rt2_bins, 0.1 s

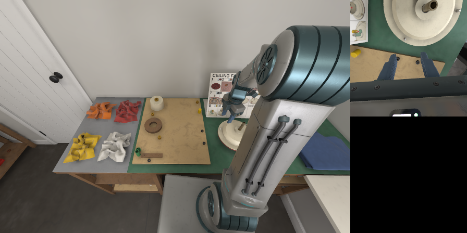R 461 -69 189, 0 -1 -100, -92 -39 1, 46. Base. Camera 0 158 716, 64 7 -77, 10 -99 0

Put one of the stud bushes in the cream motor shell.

0 130 141 126 127 128 115 157 128 128 128
